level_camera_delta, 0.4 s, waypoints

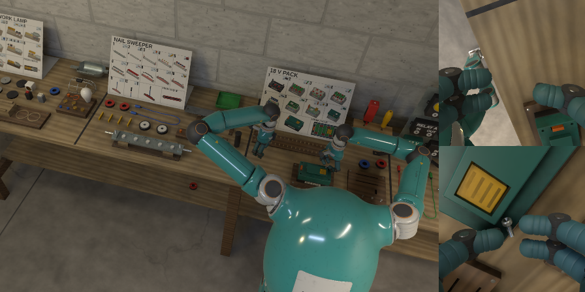R 572 1411 1109, -2 100 4, -42 -5 91, 12, tips 0 -15 130, 12 14 131, -12 14 131. L 263 1313 1099, 0 100 0, 56 0 83, 33, tips 0 26 129, 12 -24 131, -12 -24 131. Base. Camera 1485, 5 76 65, 100 -6 0

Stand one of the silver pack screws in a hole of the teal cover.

R497500501501478501501t500499500i500500500m500500500 L500500500500500500501t500500500i500500500m500500500 B500500500
